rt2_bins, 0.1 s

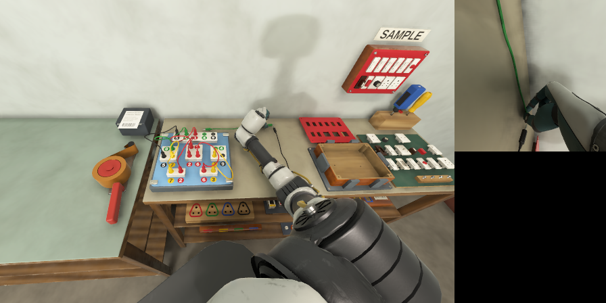R 477 -630 14, -24 -69 -69, 92 -38 6, 0, tips 15 38 124, 17 55 125, 6 44 67, -10 41 60, -21 40 54. Base. Head -38 46. Camera 96 -54 578, 48 -42 -77, -61 -79 5

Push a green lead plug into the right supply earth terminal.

0 128 128 132 131 126 128 255 128 128 128 128 128 128 128 128 128 128 128 128 128 128 128 128 128 128 128 128
